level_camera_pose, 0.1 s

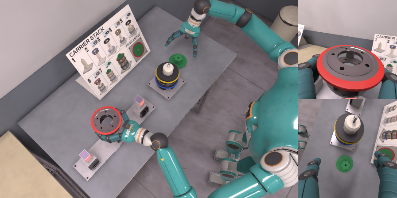R 160 941 767, -28 94 -22, -92 -19 34, 126, tips 0 -75 146, 12 74 147, -12 74 146. L -175 907 358, -91 16 39, 39 -4 92, 97, tips 0 63 145, 12 -51 146, -12 -53 146. Base. Camera 1130, 0 89 46, 100 0 0
R540735442472594478408481534126t500500500i500500500m500500500 L456727339409516539539496592097t500500500i500500500m500500500 B500500500

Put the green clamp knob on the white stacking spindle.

R540741445480596482403484521126m500501500 L465726350411516543543496590083t500464500i500532496m500531497
